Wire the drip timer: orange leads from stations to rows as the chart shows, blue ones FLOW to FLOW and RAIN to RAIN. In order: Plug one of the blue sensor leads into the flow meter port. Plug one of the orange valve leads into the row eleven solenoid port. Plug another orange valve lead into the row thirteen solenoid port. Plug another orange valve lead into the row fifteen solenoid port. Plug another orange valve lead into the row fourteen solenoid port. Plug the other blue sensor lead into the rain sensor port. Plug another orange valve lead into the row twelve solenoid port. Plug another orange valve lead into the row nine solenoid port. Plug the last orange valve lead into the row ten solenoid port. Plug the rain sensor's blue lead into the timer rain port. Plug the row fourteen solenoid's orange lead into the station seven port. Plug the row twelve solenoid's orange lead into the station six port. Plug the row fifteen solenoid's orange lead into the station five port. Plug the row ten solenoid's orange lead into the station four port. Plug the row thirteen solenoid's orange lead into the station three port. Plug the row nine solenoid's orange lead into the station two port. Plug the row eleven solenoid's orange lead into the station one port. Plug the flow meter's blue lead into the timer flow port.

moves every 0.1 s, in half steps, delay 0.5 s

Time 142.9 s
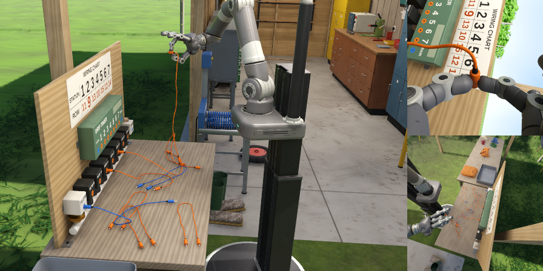C522 R462599769422525443482403483006t500484659i530594676m500513661r470594676e543534727

Rt500512492m500479487r500494503
Rt500511493i500499500m500481488r500499500
Ri500503499r500503499
Ri500504498r500504498
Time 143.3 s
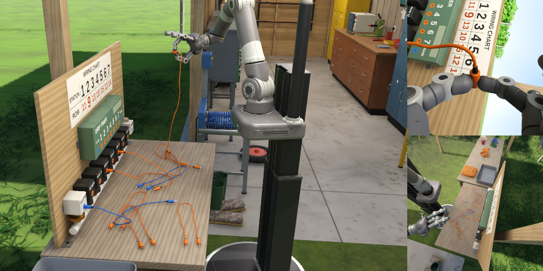C522 R465599771422524443483403483006t500484659i530594676m500513661r470594676e544534728

hold
Ri500503499r500503499
hold
hold
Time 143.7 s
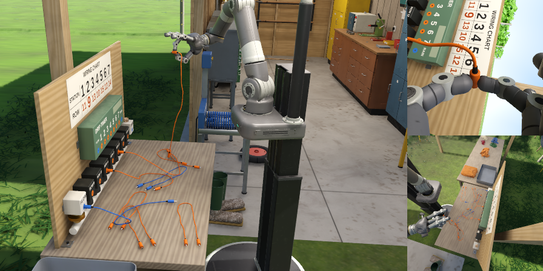C522 R465599771422524443483403483006t500484659i530588678m500513662r470588679e544534728

hold
hold
hold
hold
